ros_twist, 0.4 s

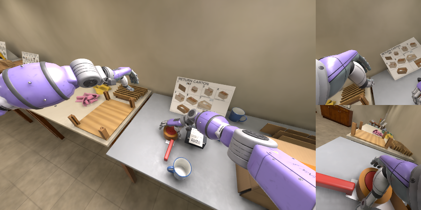R 507 -14 825, -19 14 -97, 42 91 5, 96, tips 15 -26 115, 21 120 115, 4 120 117, -12 121 113. L 539 190 1162, 36 -27 -89, -88 23 -42, 30, tips 15 -24 124, 21 -69 126, 4 -69 125, -12 -70 122. Base. Head 7 41. Camera 95 11 1437, 75 10 -66, 13 -99 0

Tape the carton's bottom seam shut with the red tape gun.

right_twist: {linear: {x: 0.002, y: 0.000, z: 0.098}, angular: {x: 0.00, y: 0.00, z: 0.00}}
right_gripper: {position: 0.096}
right_thumb: {thumb_x: 0.000, thumb_y: 0.000, thumb_z: 0.000}
right_index: {index_x: 0.000, index_y: 0.000, index_z: 0.000}
right_middle: {middle_x: 0.000, middle_y: 0.000, middle_z: 0.000}
right_ring: {ring_x: 0.000, ring_y: 0.000, ring_z: 0.000}
left_twist: {linear: {x: 0.000, y: 0.000, z: 0.000}, angular: {x: 0.00, y: 0.00, z: 0.00}}
left_gripper: {position: 0.031}
left_thumb: {thumb_x: 0.000, thumb_y: 0.000, thumb_z: 0.000}
left_index: {index_x: 0.000, index_y: 0.000, index_z: 0.000}
left_middle: {middle_x: 0.000, middle_y: 0.000, middle_z: 0.000}
left_ring: {ring_x: 0.000, ring_y: 0.000, ring_z: 0.000}
cmd_vel: {linear: {x: 0.000, y: 0.000}, angular: {z: 0.000}}
head: {pan: 0.00, tilt: 0.00}
